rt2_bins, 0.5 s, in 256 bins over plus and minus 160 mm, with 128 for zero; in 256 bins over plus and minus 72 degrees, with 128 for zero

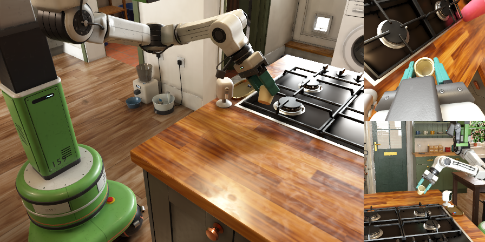R 745 377 115, 63 19 -75, 75 -39 53, 47. Camera 1135 -407 572, -58 60 -55, 73 68 -3

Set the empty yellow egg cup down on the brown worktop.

0 186 85 94 194 143 120 153
